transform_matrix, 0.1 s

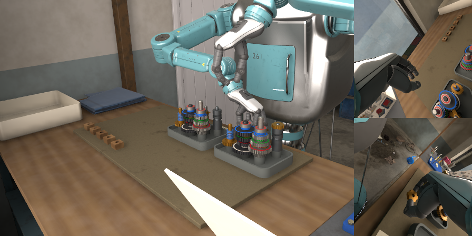R 321 73 839, 0 0 -100, -3 100 0, 14, tips 17 26 107, 17 65 108, 7 44 64. L 497 150 1054, 0 0 -100, -94 34 0, 16, tips 15 -31 124, 24 -62 125, 6 -62 125. Base. Camera 1048 652 1227, -57 -75 -34, -78 62 -6
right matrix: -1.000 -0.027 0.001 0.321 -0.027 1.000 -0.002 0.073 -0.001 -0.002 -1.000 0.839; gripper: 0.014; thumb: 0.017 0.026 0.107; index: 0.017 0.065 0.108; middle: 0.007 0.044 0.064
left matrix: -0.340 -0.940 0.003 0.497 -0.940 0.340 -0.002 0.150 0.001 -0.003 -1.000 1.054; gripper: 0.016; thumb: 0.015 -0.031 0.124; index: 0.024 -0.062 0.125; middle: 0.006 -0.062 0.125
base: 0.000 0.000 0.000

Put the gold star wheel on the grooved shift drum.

right matrix: -0.999 0.034 0.001 0.340 0.034 0.999 -0.002 0.052 -0.001 -0.002 -1.000 0.879; gripper: 0.000; thumb: 0.018 0.030 0.104; index: 0.019 0.057 0.104; middle: 0.007 0.045 0.063
left matrix: -0.340 -0.941 0.003 0.498 -0.941 0.340 -0.002 0.150 0.000 -0.003 -1.000 1.054
